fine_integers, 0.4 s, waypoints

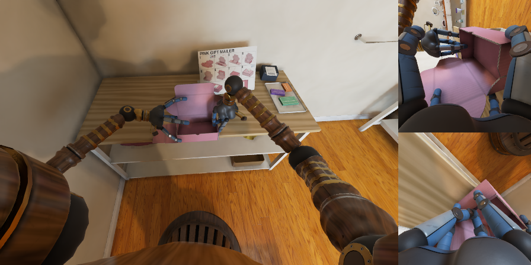R 689 -39 879, -2 8 -100, -17 98 8, 0, tips 0 31 155, 33 12 190, -9 37 190, -33 3 190. L 647 182 930, 24 -92 -31, -73 4 -68, 195, tips 0 118 174, 117 0 174, 1 -118 174, -124 -3 171. Base. Head 8 55. Camera 109 12 1608, 57 8 -82, 14 -99 0
68878,-3943,87909,2756,-31139,-1240,0,0,3078,15526,3322,1215,18983,-889,3721,19032,-3260,345,18972,64705,18216,92979,11376,-20236,16295,19540,0,11792,17419,11705,34,17424,54,-11789,17378,-12417,-348,17059,0,0,0,1398,9585

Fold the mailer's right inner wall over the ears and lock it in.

69304,-3378,91409,2438,-31190,-1465,0,0,2834,15780,4864,3921,18297,-1787,-343,17310,-3222,351,18963,64550,18225,93016,11427,-20182,16271,19540,0,11826,17377,11607,35,17464,27,-11873,17313,-12463,-280,17011,18,7,-1,1426,9585
